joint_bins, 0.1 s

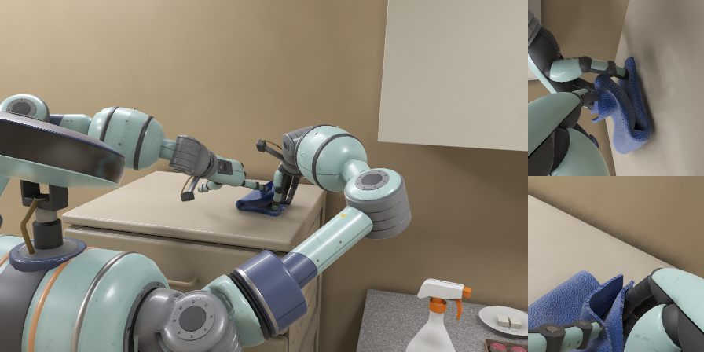R joints -56 138 71 85 100 -56 42, 652 -177 1252, 3 25 -97, 99 13 6, 46, tips 15 17 124, 21 77 126, 4 78 125, -12 78 122. L joints 135 9 -113 97 66 -55 23, 608 -59 1284, 73 38 -57, -47 89 -1, 89, tips 10 12 123, 26 -143 97, 5 -40 64, -10 -38 59. Torso joints 448. Camera -503 -471 1617, 93 27 -24, 28 -96 2

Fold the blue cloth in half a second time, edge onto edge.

129 126 128 127 130 127 125 126 128 128 128 128 128 128 128 128 128 128 128 128 128 127 128 127 130 127 127 235 128 128 128 128 128 128 128 128 128 128 128 128 128
